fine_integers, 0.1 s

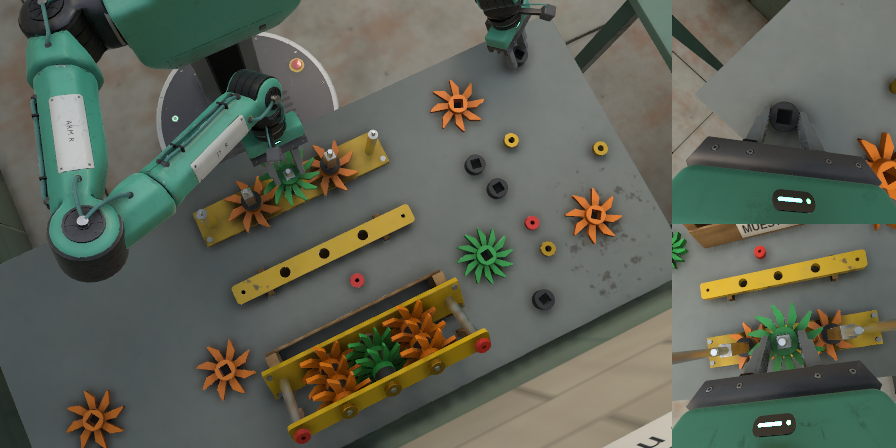R 400 2 136, 50 1 -87, 1 -100 0, 41. L 341 580 21, 41 28 -87, 56 -83 0, 41. Base. Camera 712 -60 1367, -14 8 -99, 43 90 1
39965,185,13560,-30265,-143,-8138,4070,34124,58010,2069,-27658,-8521,-7390,4055,0,0,0

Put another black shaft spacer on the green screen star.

40005,111,9635,-30290,-151,-8133,3095,34209,58010,2073,-27592,-8489,-7474,3055,-8,2,0
